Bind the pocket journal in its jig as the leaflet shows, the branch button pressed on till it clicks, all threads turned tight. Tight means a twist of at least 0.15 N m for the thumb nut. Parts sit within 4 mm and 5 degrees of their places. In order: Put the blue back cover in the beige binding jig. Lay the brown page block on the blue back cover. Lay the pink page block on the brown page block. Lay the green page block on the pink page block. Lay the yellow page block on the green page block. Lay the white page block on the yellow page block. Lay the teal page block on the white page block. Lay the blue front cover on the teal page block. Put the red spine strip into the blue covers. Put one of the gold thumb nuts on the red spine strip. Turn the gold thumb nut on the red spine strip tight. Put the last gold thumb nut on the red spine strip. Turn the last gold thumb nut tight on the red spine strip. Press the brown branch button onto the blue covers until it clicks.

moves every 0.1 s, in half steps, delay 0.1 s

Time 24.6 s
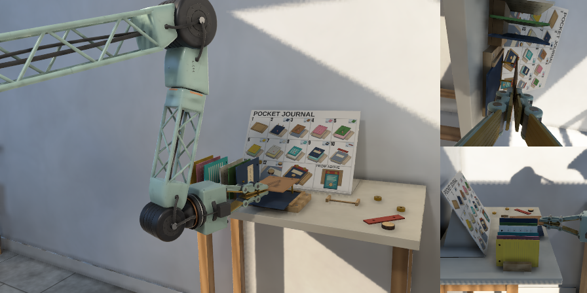C510 R522581522576501565500400501003e477465484

hold
R500504500498500501500
hold
hold
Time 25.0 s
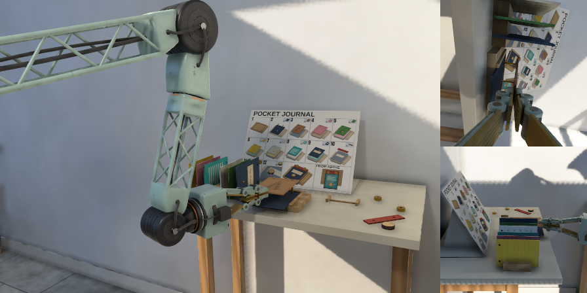C510 R522583522576500565500400501003e477468484

R500494500
R501486502498500501500
R501484502
R502488503
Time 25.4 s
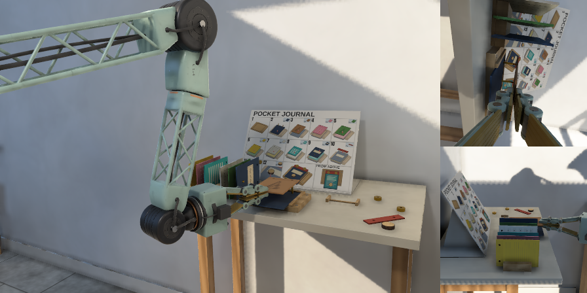C510 R522582522576501565500400501003e476465484

R501494502
R501496502
hold
hold
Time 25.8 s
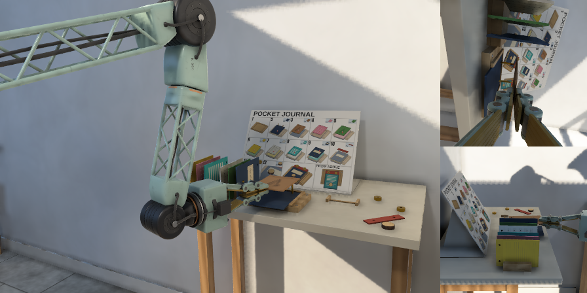C510 R522580522576502565501400502003e476463484

R500506500
R500512500
R501516502
R501514502
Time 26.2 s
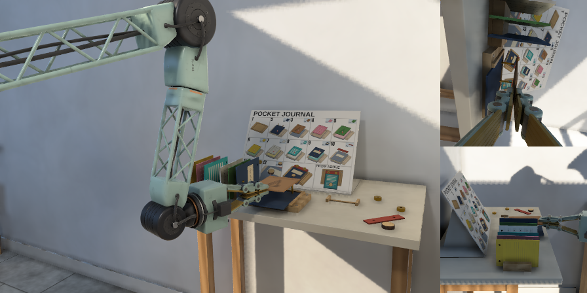C510 R522581523576502565501400502003e476464484

hold
R500504500
hold
hold
